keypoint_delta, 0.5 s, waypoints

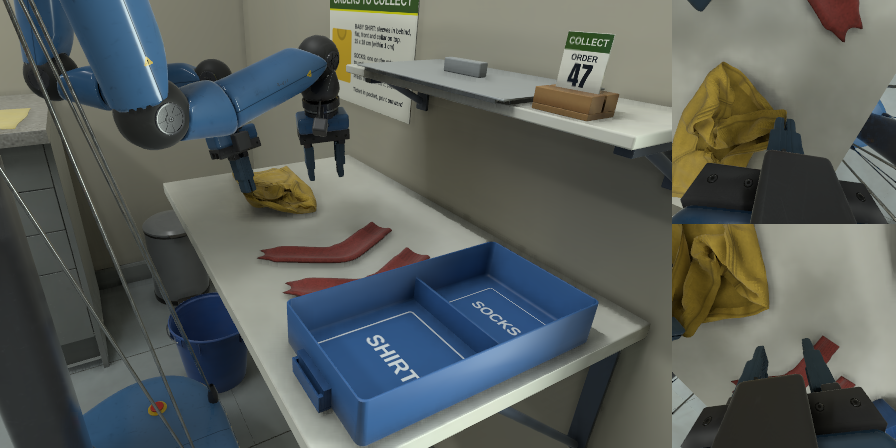R -17 317 894, 6 99 15, 98 -9 18, 48. L -183 363 921, 25 96 -12, -74 11 -66, 2. Base. Camera 1257, 1 44 90, 100 -1 0

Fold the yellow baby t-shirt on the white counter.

R493511546496501493494496528 L495502498510498504504498497 B500500500
